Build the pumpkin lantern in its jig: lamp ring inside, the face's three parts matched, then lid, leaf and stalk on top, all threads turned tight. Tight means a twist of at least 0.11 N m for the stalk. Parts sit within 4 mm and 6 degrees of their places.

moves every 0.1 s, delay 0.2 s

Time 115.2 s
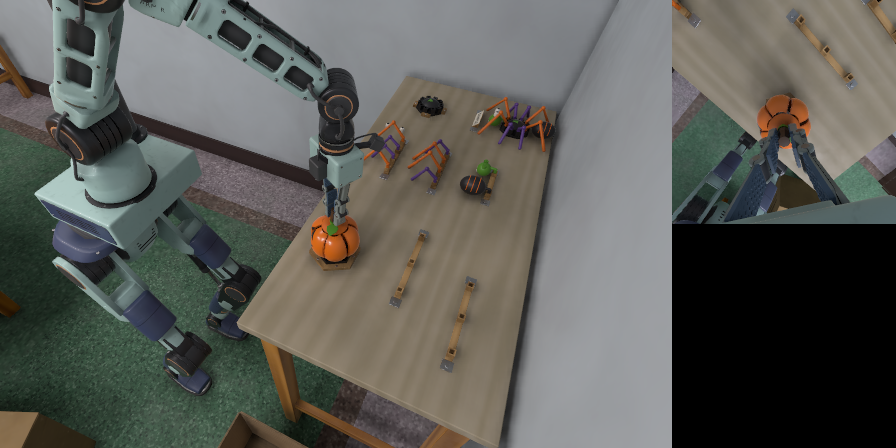C550 R503657392500600501539501408019e429538389

R500500500500559501500
R500499500500561501500
R500499500500561500500
R500499500500560500500
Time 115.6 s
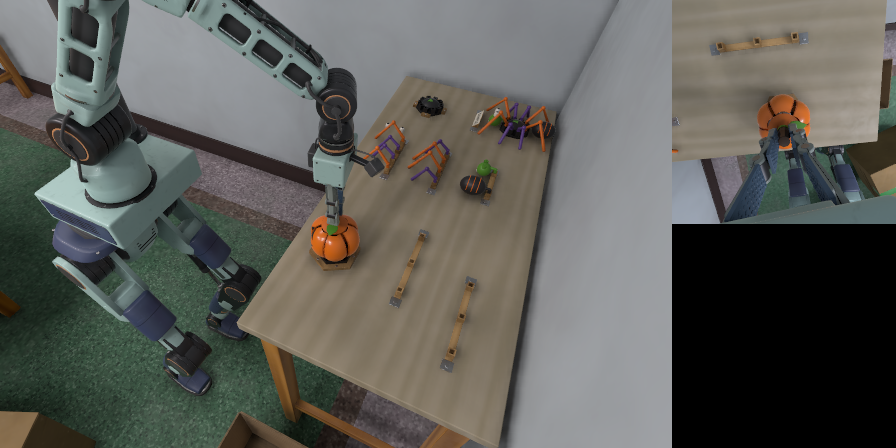C550 R503657392500600501453501412019e429538394

R500499500500559500500
R500499500500560500500
R500499500500560500500
R500499500500559500500e500500508
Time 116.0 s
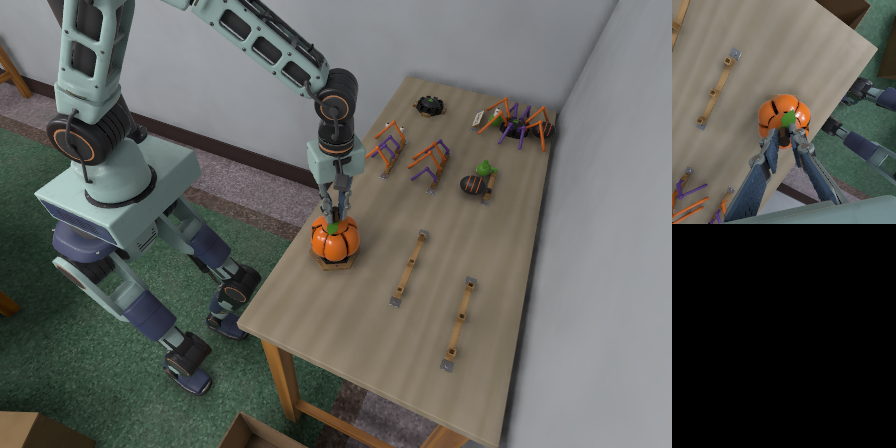C550 R503657392500600501402500482019e430537400

R500499500501559500500
R500499500501560500500
R500499501500560501500
R500500501500559501500
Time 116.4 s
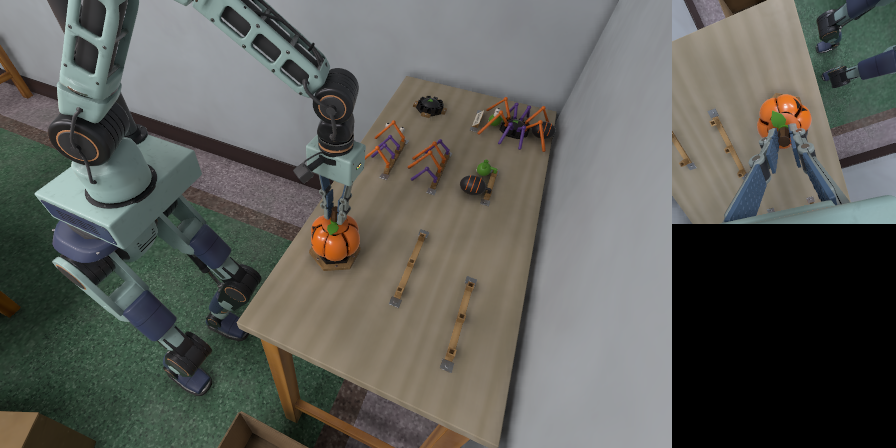C550 R503657392501600502425499566019e430537404

R499500501500556500500
R499500500501535500500
hold
R500499500500502501500
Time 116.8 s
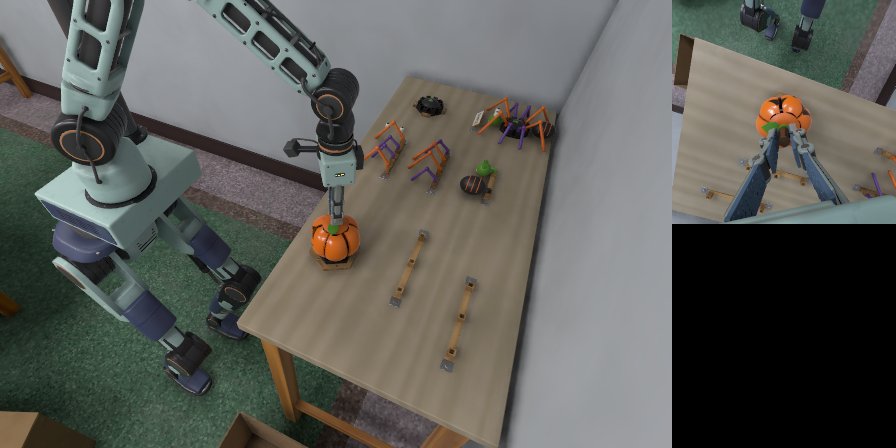C550 R503657392501600500497500600019e430538409

hold
R500499500500500500500
hold
R500500500500500500511
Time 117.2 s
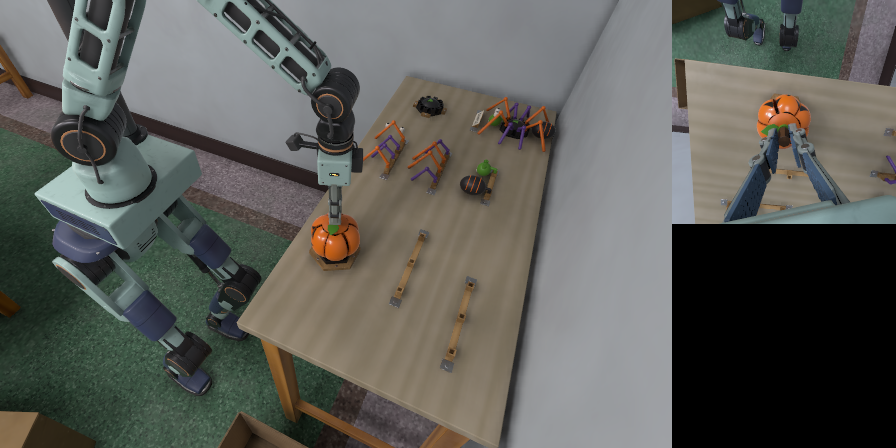C550 R503657393500600500502500600019e430538409

hold
hold
hold
R500500500500496500500
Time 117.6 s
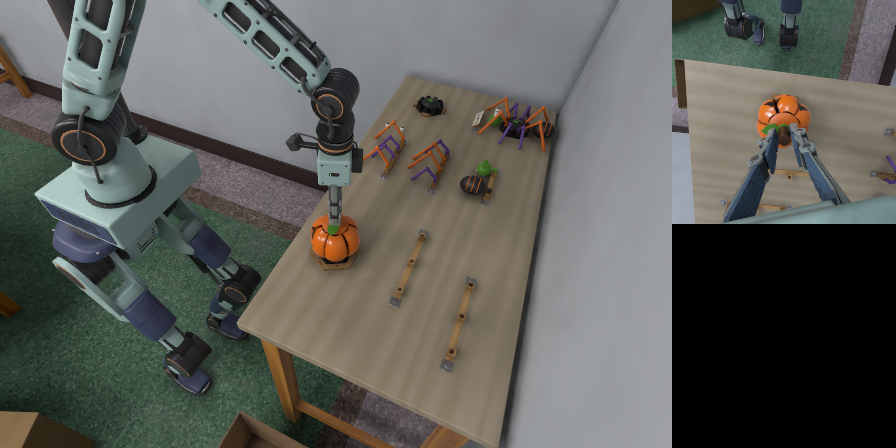C550 R503657393501600501502499600030e431538409

R500500500500475500500
R500500500500453500500
R500500499500442499500
R500500500500440499500
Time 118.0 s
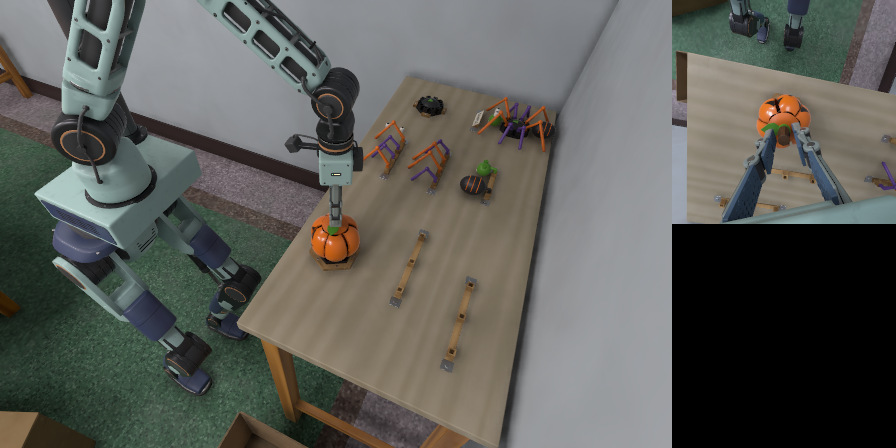C550 R503657393500600501477499597030e430538407

R499500500500439500500
R500500500500440500500
R500500500500440500500
R500500500500441500500
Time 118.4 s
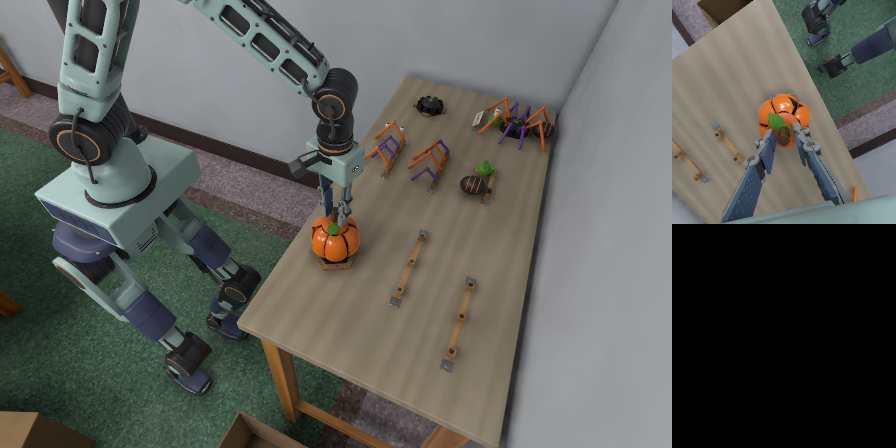C550 R502657392500600501410500543030e430537402

R500500500500439500500
R500500500500439499500
R500500500500440499500
R500500500500440500500
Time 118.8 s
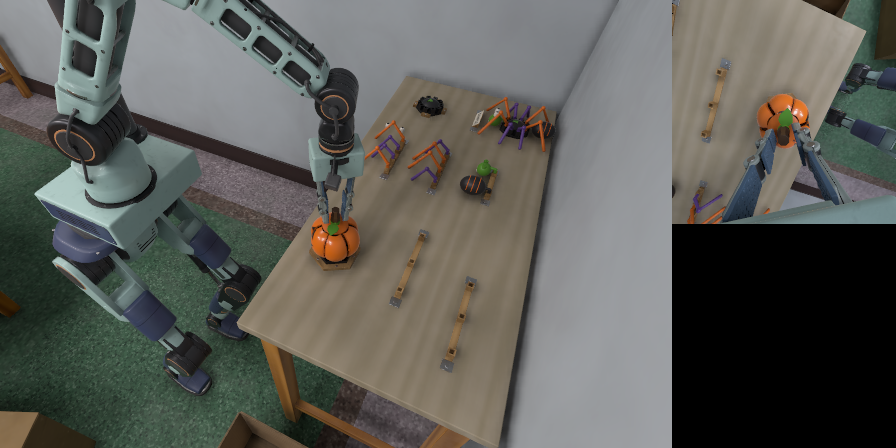C550 R502657392500600501410500456030e429538396

R500500500500441500500
R500500500500440500500
R500500500500441500500e499502484
R500501500500440500500
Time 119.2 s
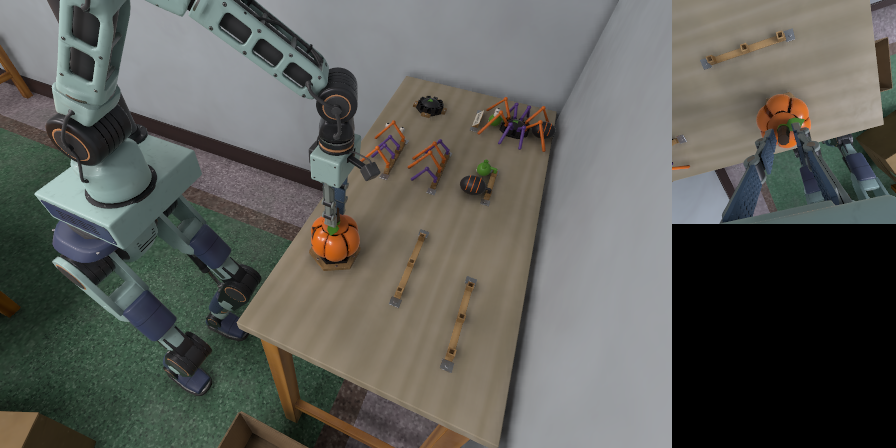C550 R503657392500600501478501402030e429538391

R500500499500440499500
R500500500500440499500
R500500500500441500500
R500501500500441500500
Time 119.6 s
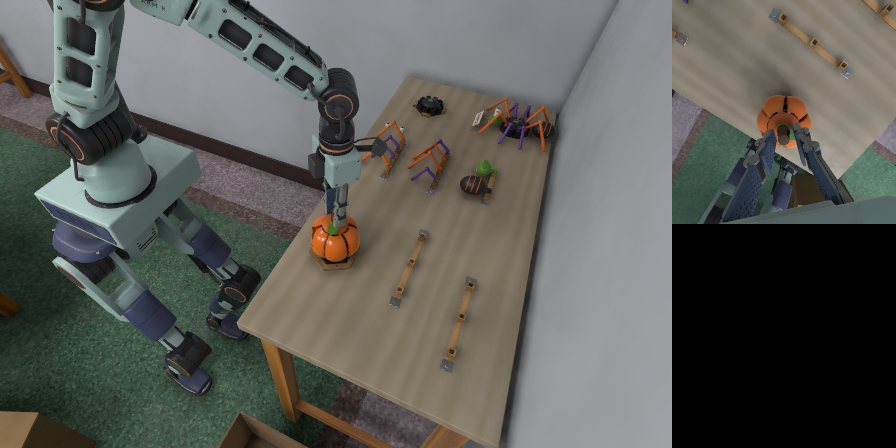C550 R503657392500600501563500423030e428539385

R500500500500440500500
R499500500499441500500
R500501501500440500500e499507480
R500501500500440500500
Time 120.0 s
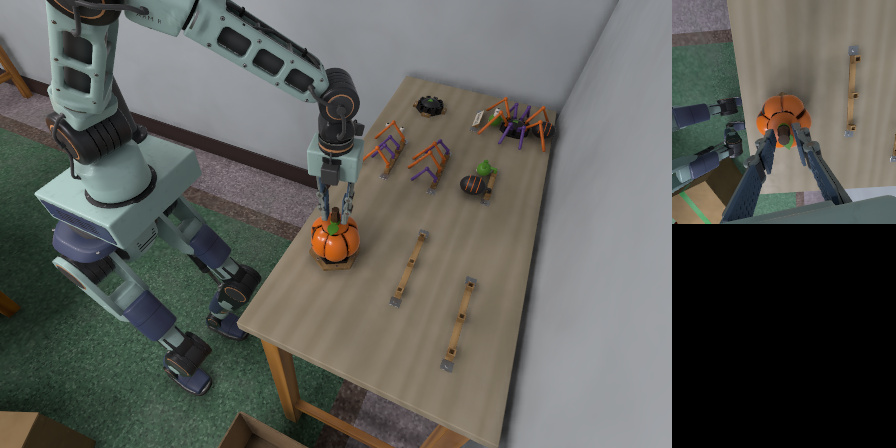C550 R503657392500600500600500501030e428541378

R500500499500440500500
R500500501500440500500
R500500501500441500500
R500501500500445500479
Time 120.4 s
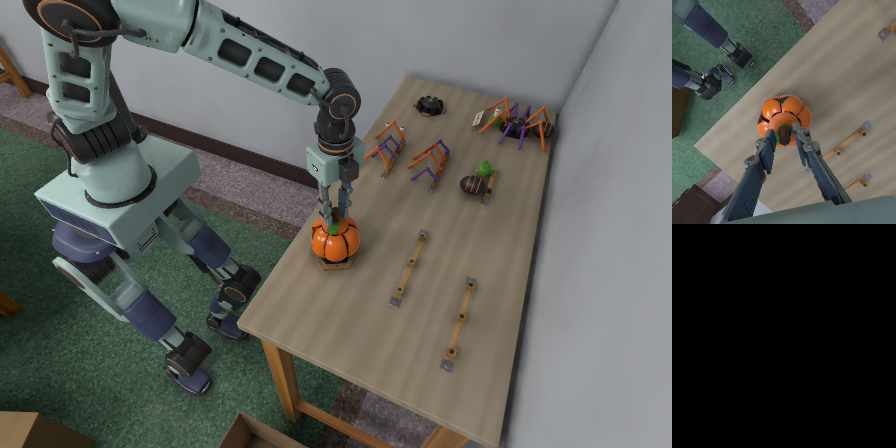C550 R502657392500600500561500579030e428545369

R499501499500465500500
R500500500
hold
hold
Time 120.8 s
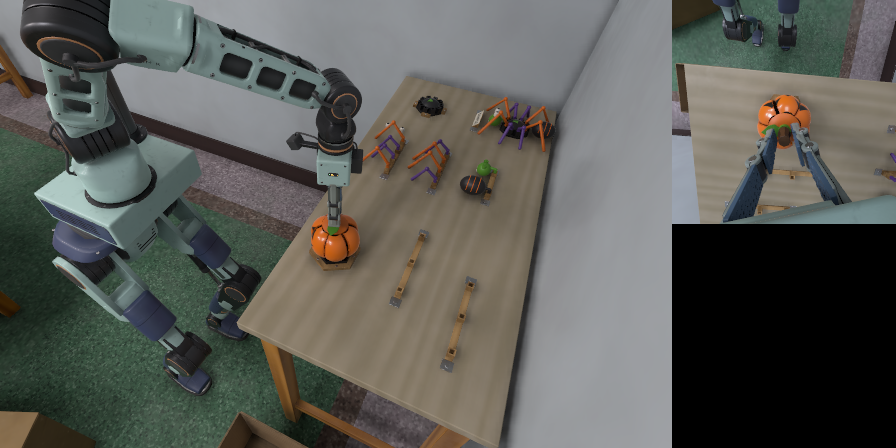C550 R502657392501600500502500600020e428548364

R500500500501500500500
R500500500501504500500
R500500500500525500500
R500500500500547500500
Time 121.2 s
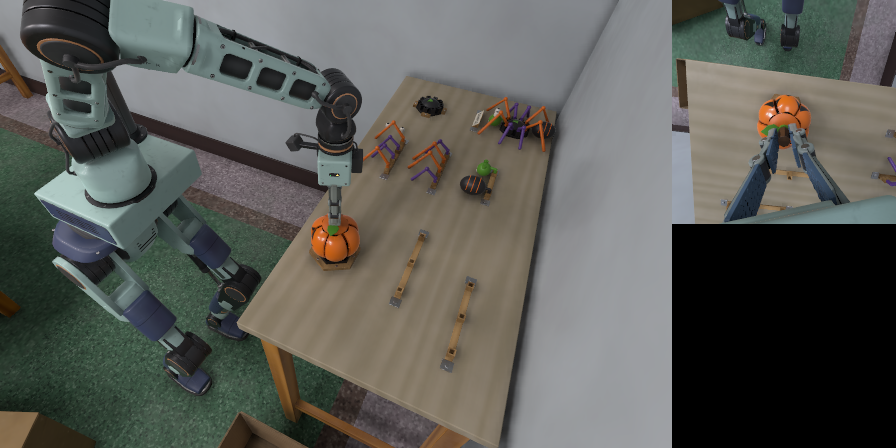C550 R503657392501600501503499600019e428548364

R500499500500558500500
R500499500500560500500
R500499500500559500500
R500499500500559500500
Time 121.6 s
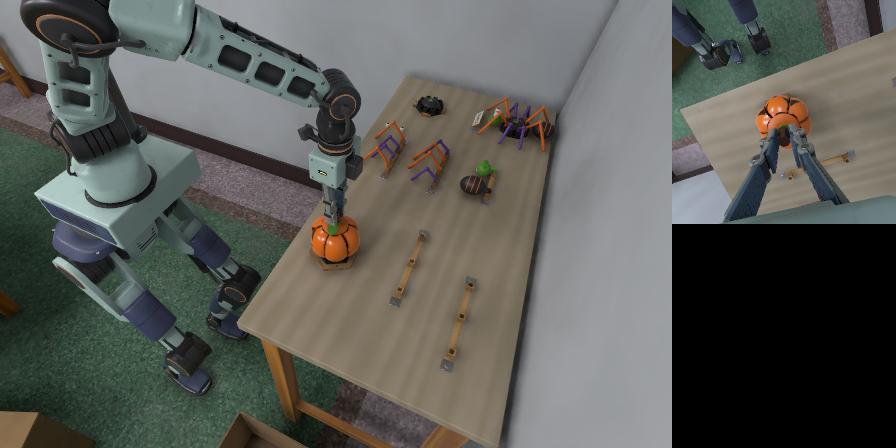C550 R503657392501600501566499575019e428543372

R500499500500559500500
R500499500500560501500
R500499500500560501500
R500499500499560501500
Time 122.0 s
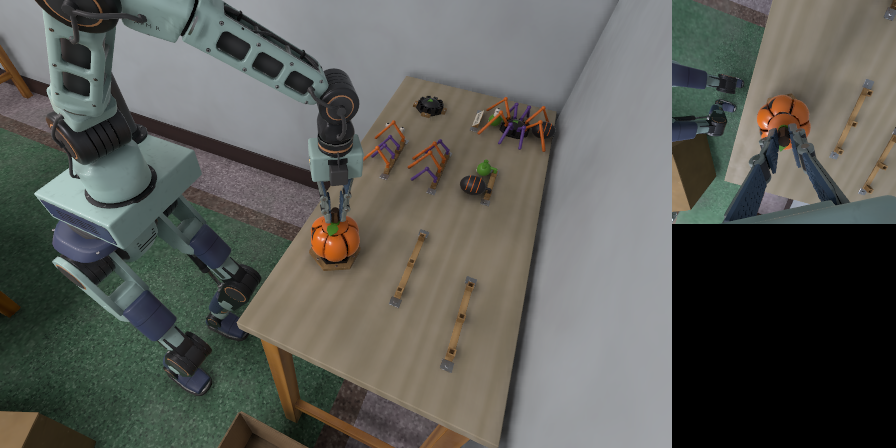C550 R503657392501600501600499495019e428540380

R499499500499559501500
R499499500500559500500e501498511
R500499500500560500500
R500499500500560501500
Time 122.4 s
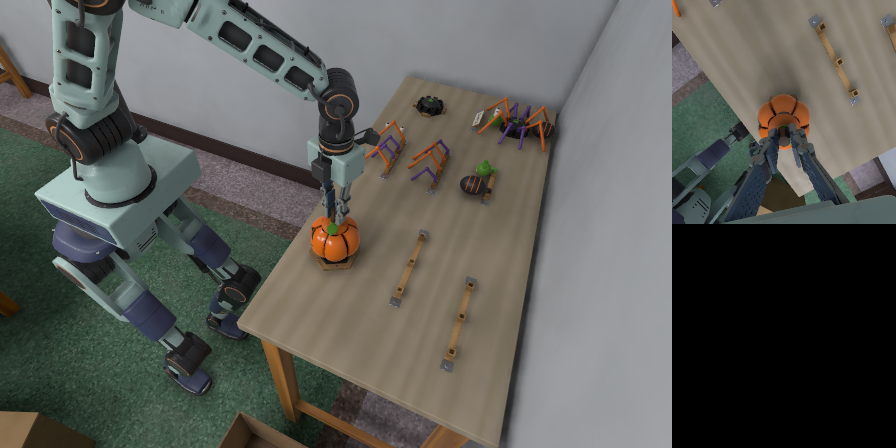C550 R503657393500600500559500419019e428539387

R500499500500560501500
R500499500500559500500
R500499500500559500500
R500499500500560500500
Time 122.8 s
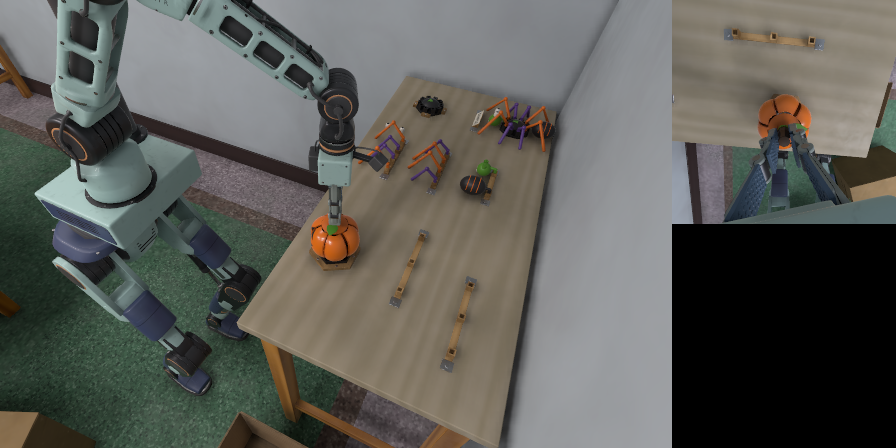C550 R503657392500600501473500404019e429538392

R500499500500559500500
R500499500500560500500
R500499500501560500500
R500499500501560500500
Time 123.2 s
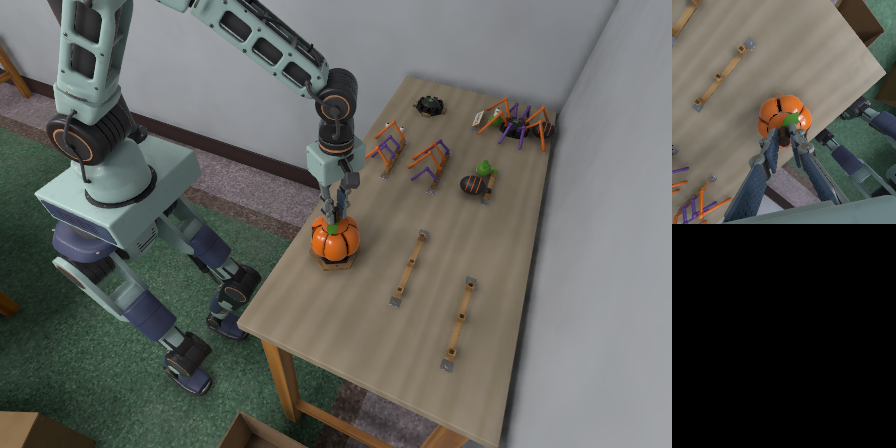C550 R503657392500600501408500460019e430537398

R500499500500560500500
R500499501500560501500
R500500500500560501500
R499500500501561500500
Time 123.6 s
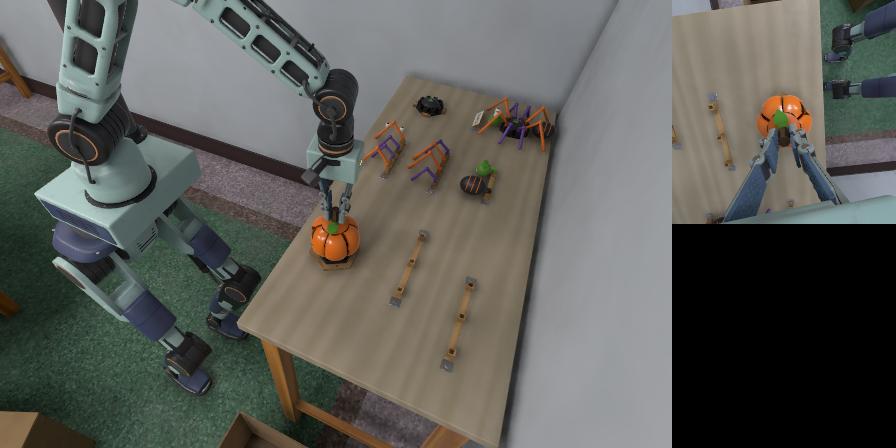C550 R503657392500600501412500547019e430537403

R499499500500559500500
R499499501500555501500
R500500501501535501500
R500500500501513500500
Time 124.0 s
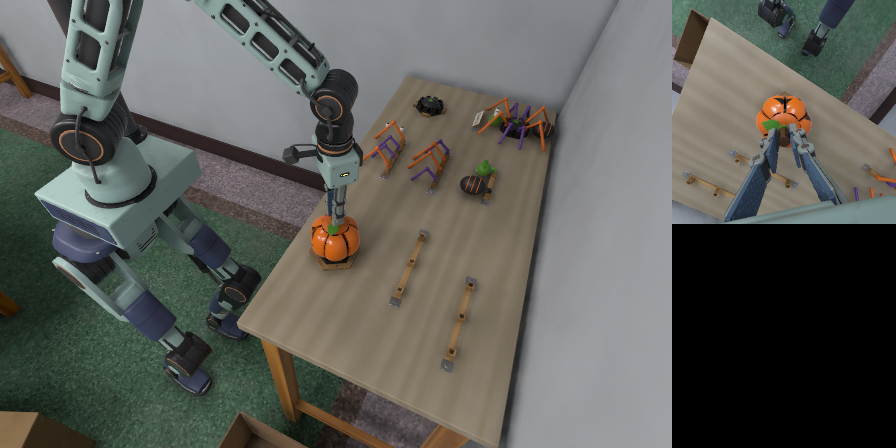C550 R503657392501600501481500598019e430538409

R500499500
hold
hold
hold
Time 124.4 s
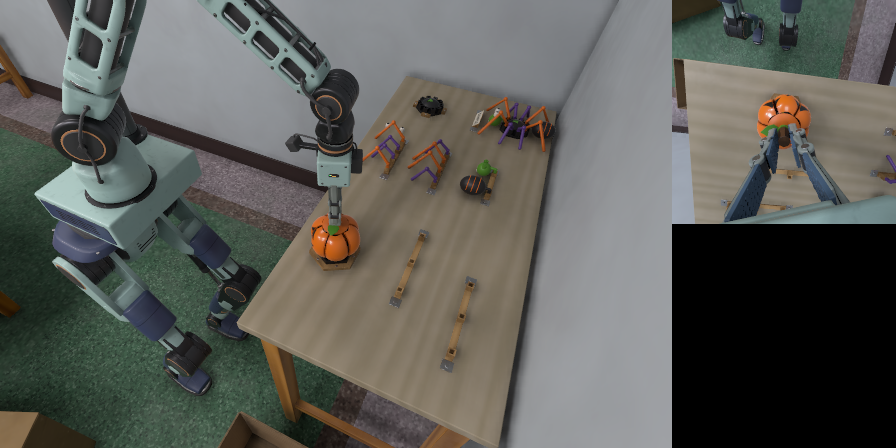C550 R503657392501600501502499600019e431538410

hold
R500499501
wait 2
R500499500500500500511
hold
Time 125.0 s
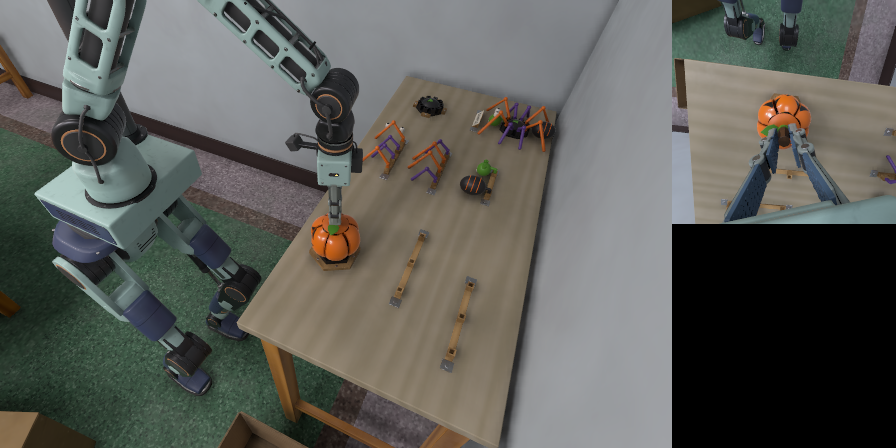C550 R503657393501600501502499600019e431538410

R500499500
hold
R500500500501486500500
R500500500500463500500
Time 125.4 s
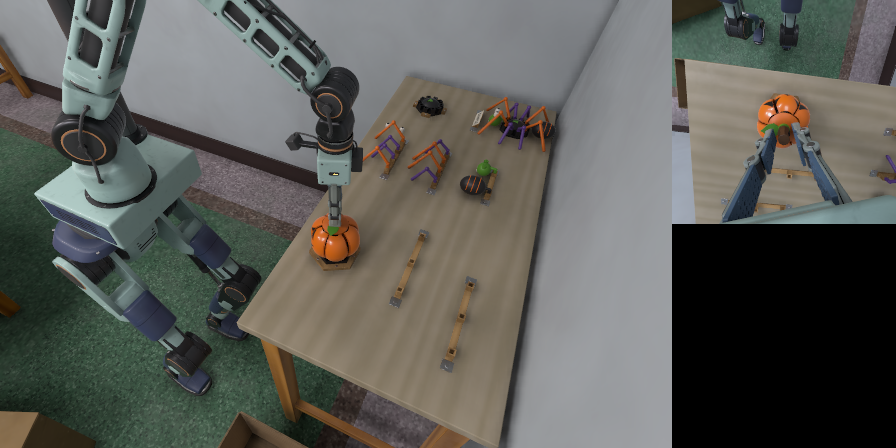C550 R503657393501600500502500600030e430538410

R500500499500446500500
R500500500500440500500
R500500500500440499500
R500500500500440499500
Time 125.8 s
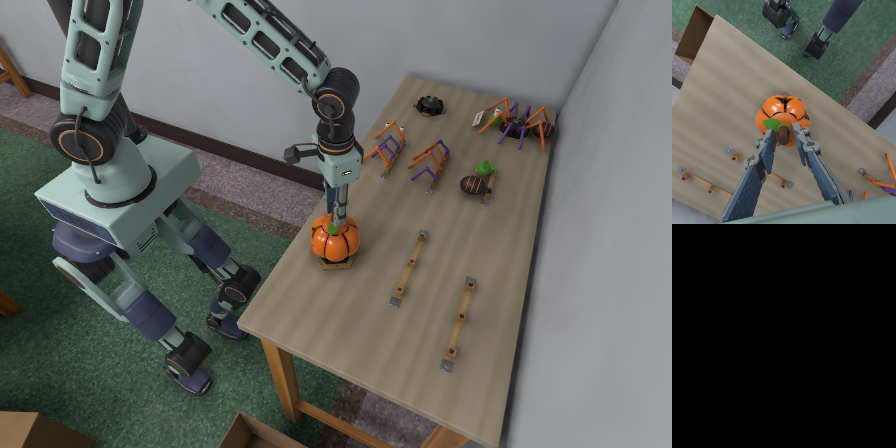C550 R503657393500600501438499578030e430538406

R500500500500441500500
R500500500500440500500e498500484
R500500500500440499500
R500500499500440499500
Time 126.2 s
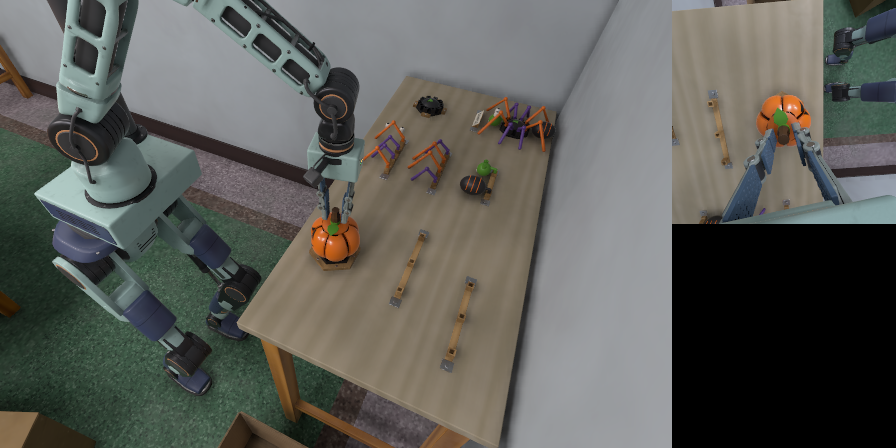C550 R503657393500600501400500499030e430537400

R500500500500441500500
R500500500500440500500
R500500500500441500500
R500500500500441500500
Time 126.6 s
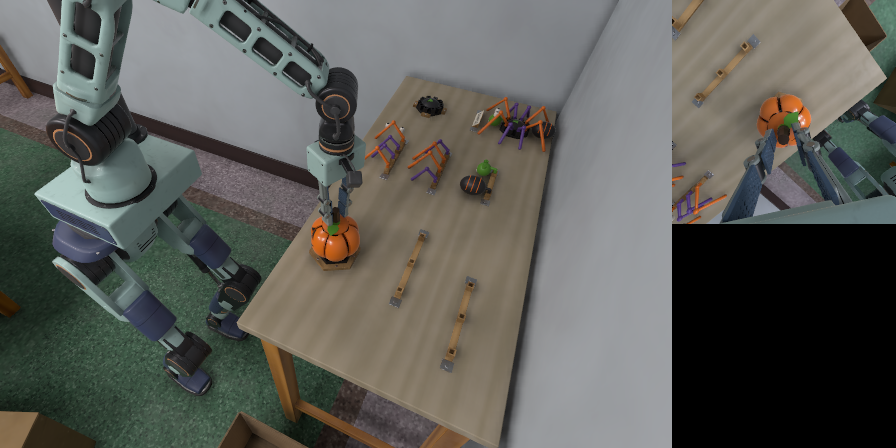C550 R503656393500600501439501421030e429538394

R500501500500440499500
R500501500500440499500
R499500500499440500500
R500500500499440500500
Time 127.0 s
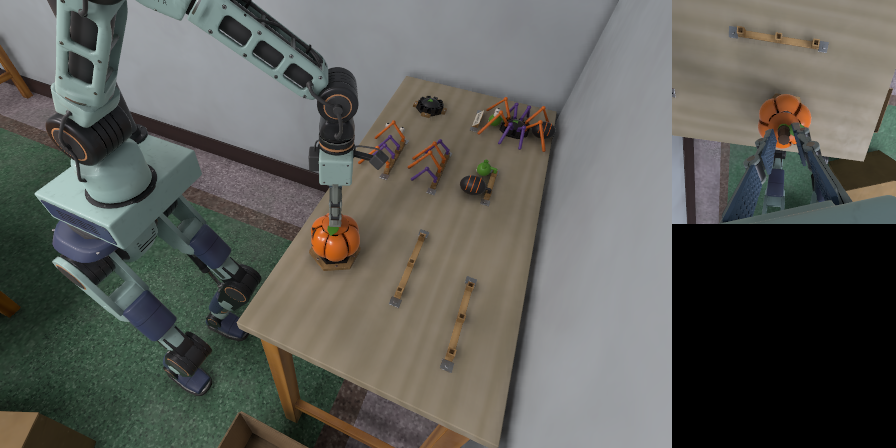C550 R503657393500600501522501403030e429538389

R500500500500440500500
R500500500500440500500e499504481
R500500500500440500500
R500501500500440500500
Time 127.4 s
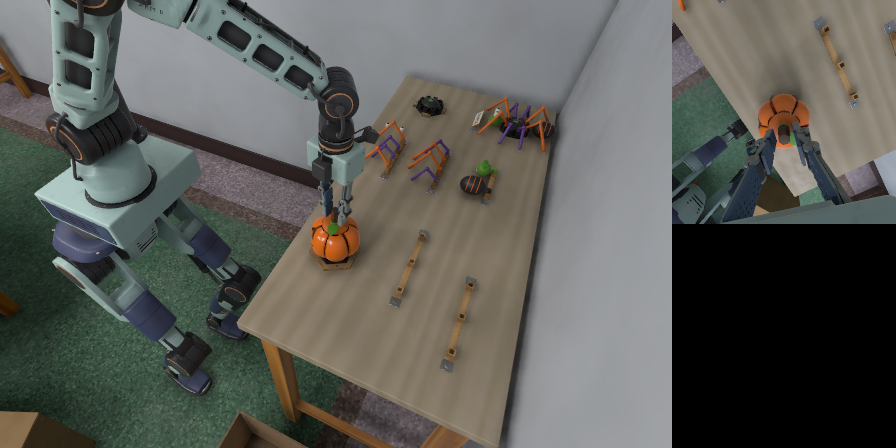C550 R503656393500600500590500457030e428540382

R500501500500440500500
R499500500500441500500
R499500500500440500500
R500501500500440500500
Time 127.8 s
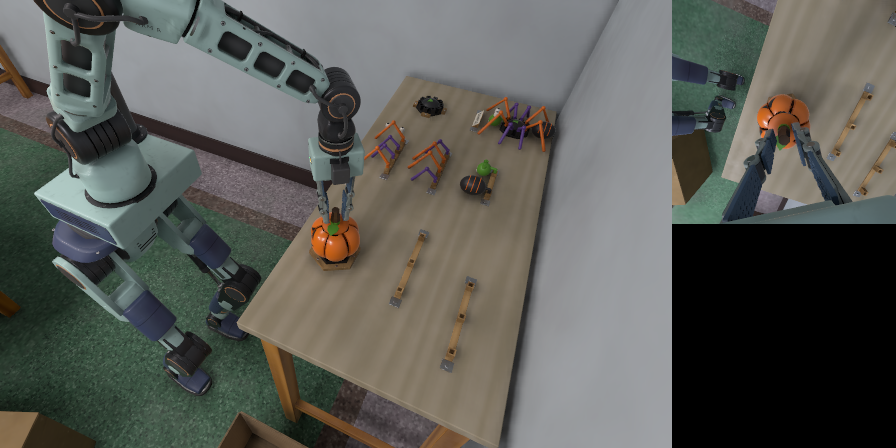C550 R503656393501600500590499544030e428542375

R500501500500441500500
R500500500500441500500
R500500500500453500479
R500500500500478500500
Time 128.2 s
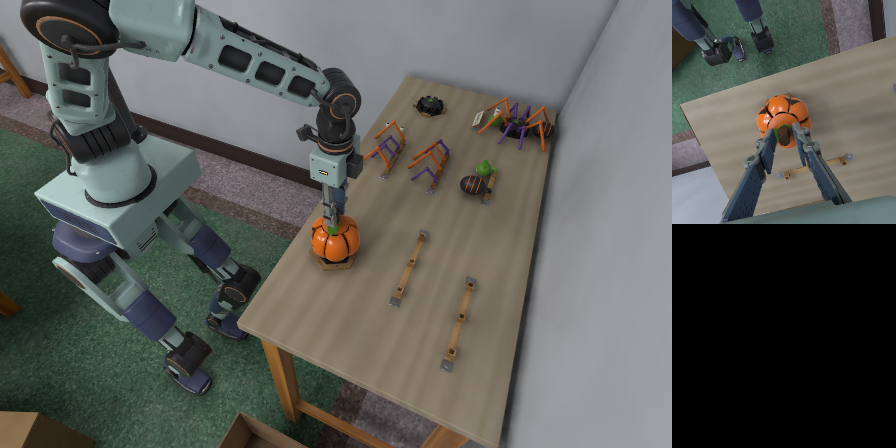C550 R503657393501600500522499598030e428546366

R500500500500495500500
R500500501
hold
hold
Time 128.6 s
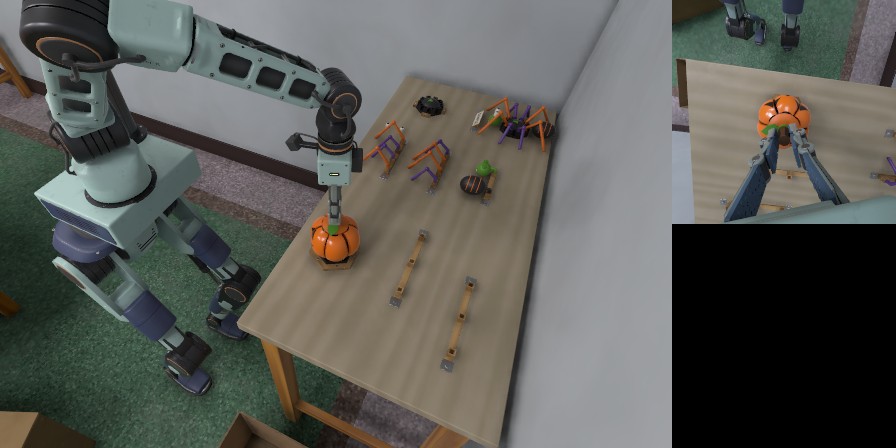C550 R503657393501600500502500600019e428547364

R500500500501514500500
R500500500501537500500
R500500500500553500500
R500500500500559500500
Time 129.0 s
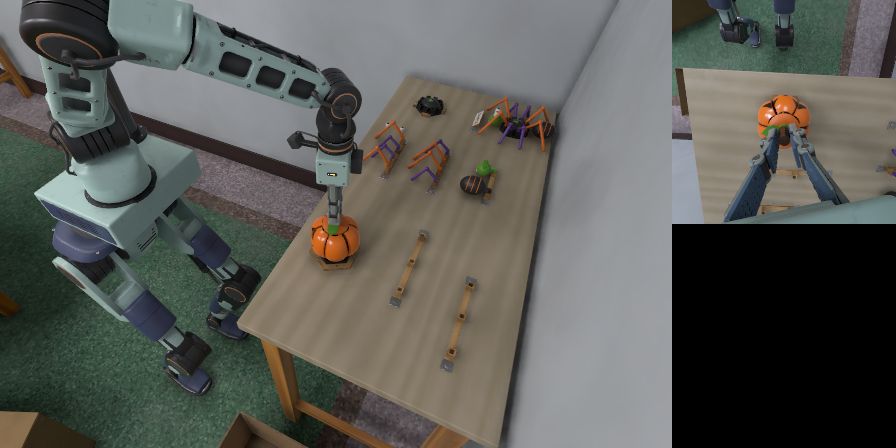C550 R503657393501600501527499596019e428546367

R500500500500560500500
R500500500500560500500
R500500500500561500500
R500499500500561500500
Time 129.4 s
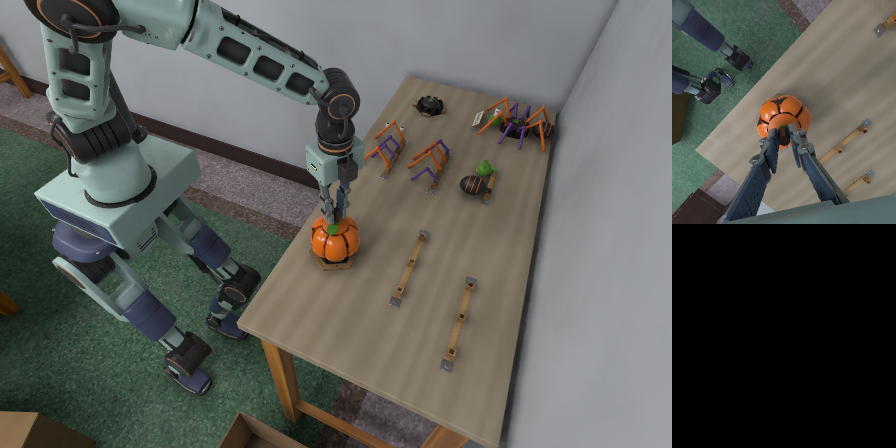C550 R503657393501600501592499540019e428542376

R500499500500560501500
R500499500500559501500
R499499500500560501500
R499499500500560501500e501498512
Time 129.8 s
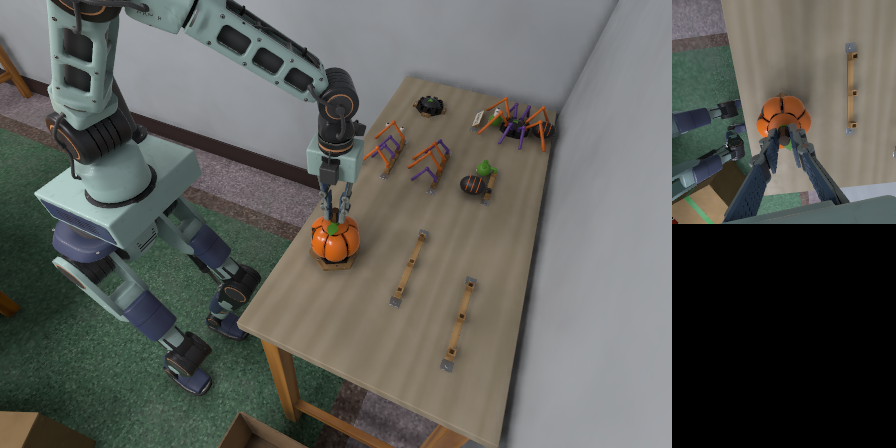C550 R503657393500600500588500453019e428539383

R500499500500559501500
R500499500500559500500
R500499500500560500500
R500499500500560500500
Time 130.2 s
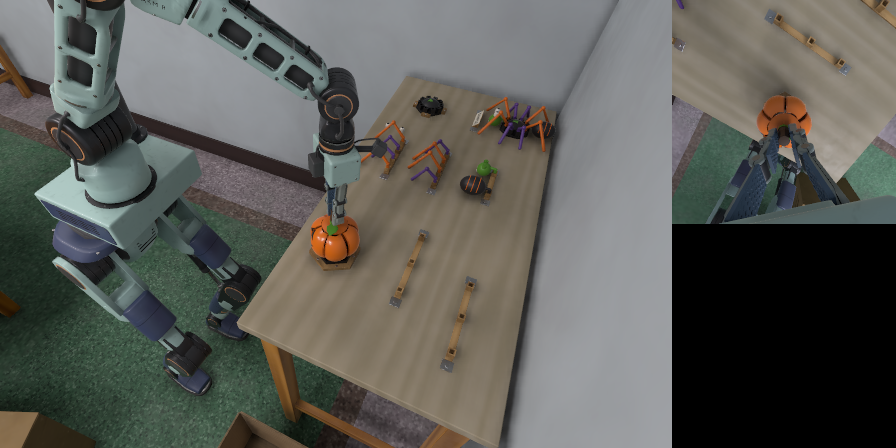C550 R503657393500600500518500402019e429538389

R500500500501560501500
R500499500501560500500
R500499500500560500500
R500499501500559501500
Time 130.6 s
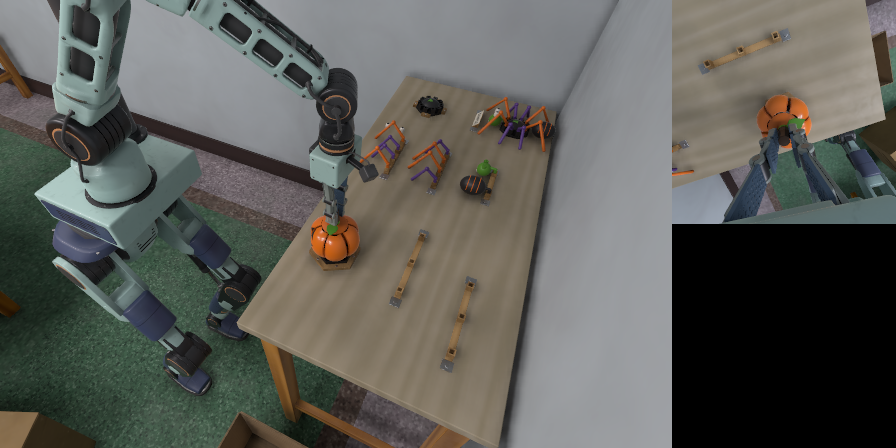C550 R503657392500600501434501425019e429538395

R500499500500560501500
R500499500500560500500
R500499500500560500500
R500499500500560501500
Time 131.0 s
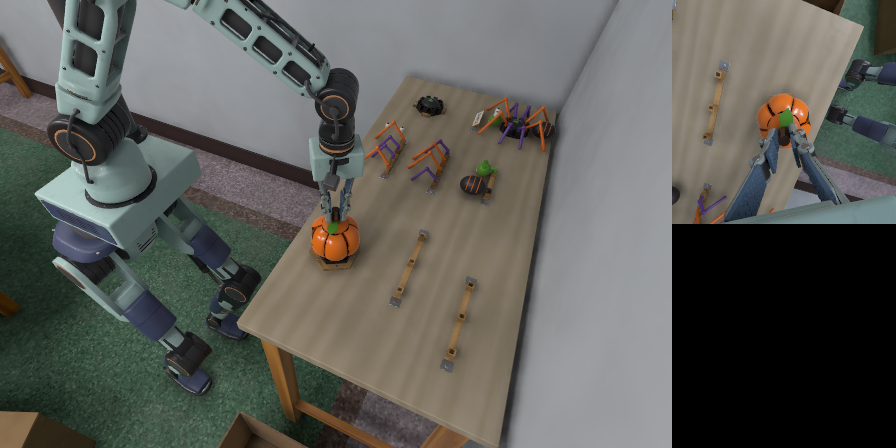C550 R503657393500600501400500504019e430537400

R500500500500559501500
R499500500500560500500
R499499501500560500500
R499499501501560501500
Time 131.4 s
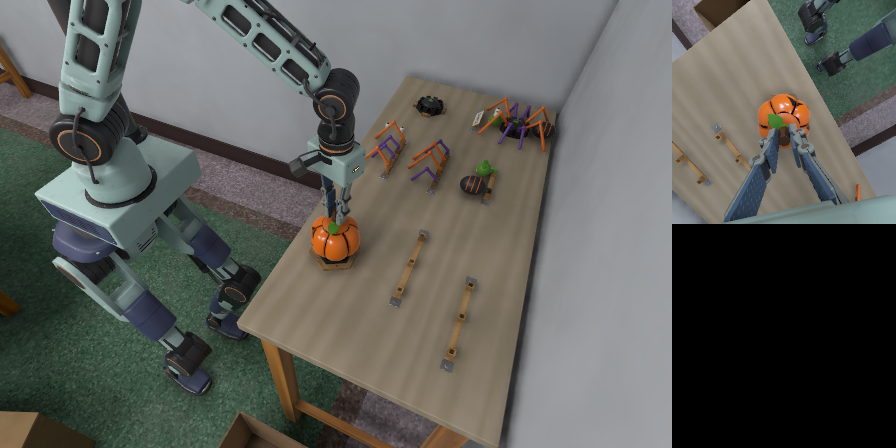C550 R503657392501600501441500580019e430538406

R500499500501547501500
R500500500501523501500
R500500500500506500500
hold
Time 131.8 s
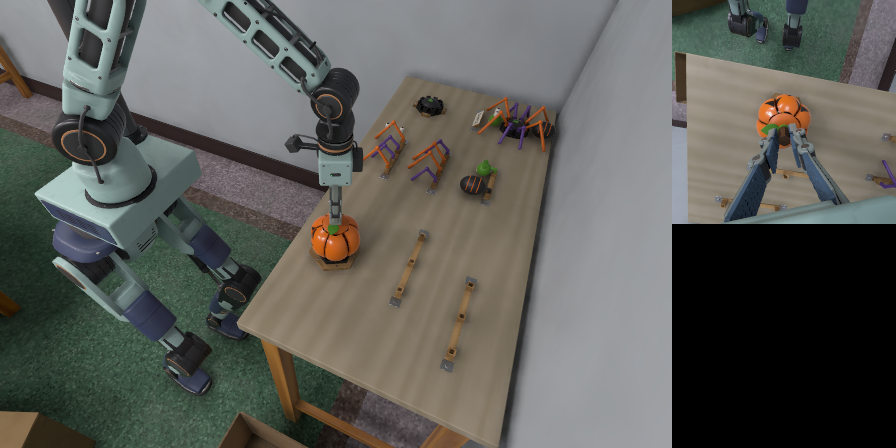C550 R503657392501600501502499600019e431538410

hold
R500499500
R500499500500500500511
hold
hold
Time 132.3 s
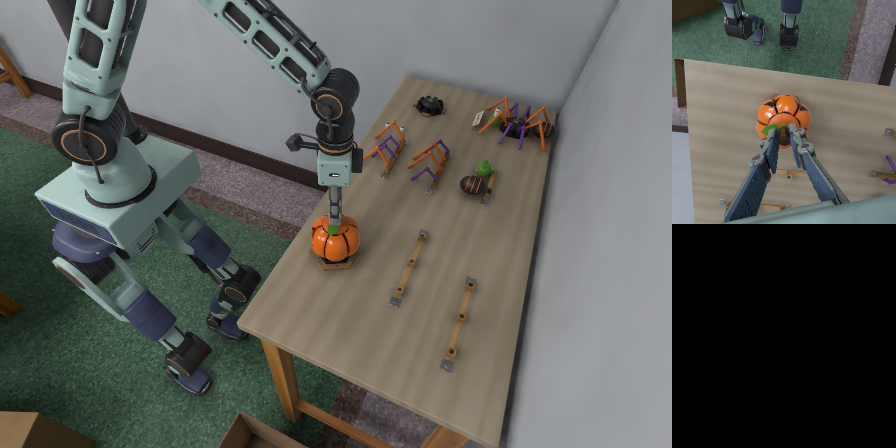C550 R503657393501600501502499600019e431538410

hold
R500500500500488500500
R500500500500467500500
R500500500500453500500
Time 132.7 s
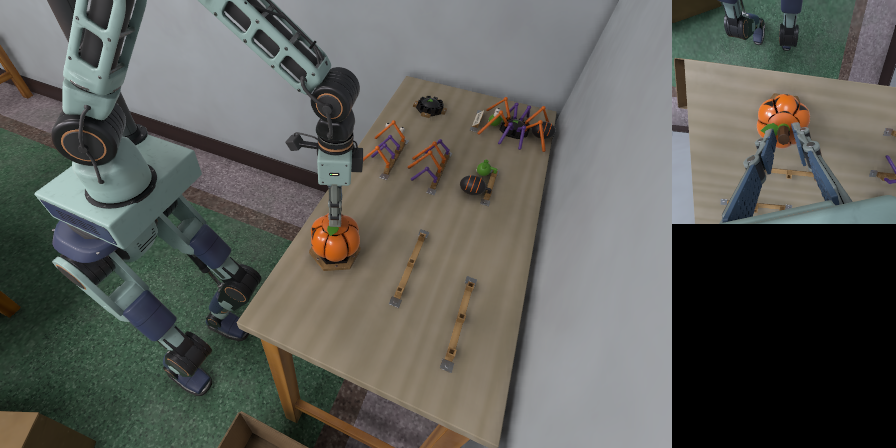C550 R503657393501600501500499600030e431538410

R500500500500448500500
R500500500500447499500e498498485
R500500500500448499500
R499500499500448500500
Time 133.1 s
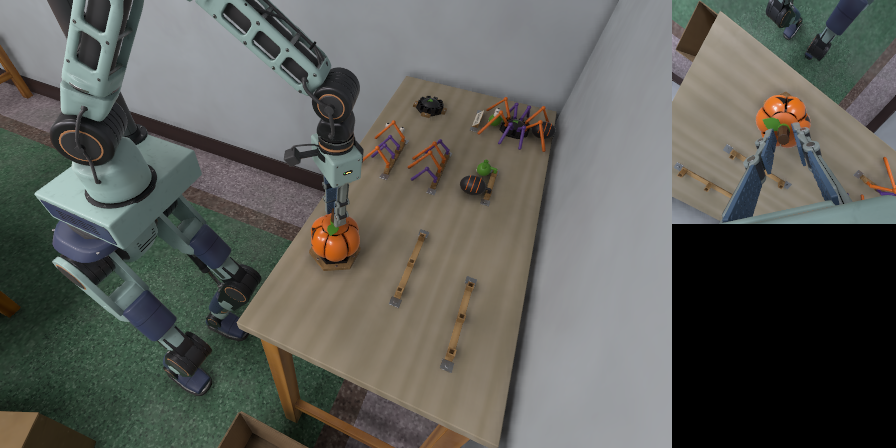C550 R503657393500600501436499577030e430537405

R500500500500448500500
R500500500500459500479
R500500500500481500500
R500500500500495500500
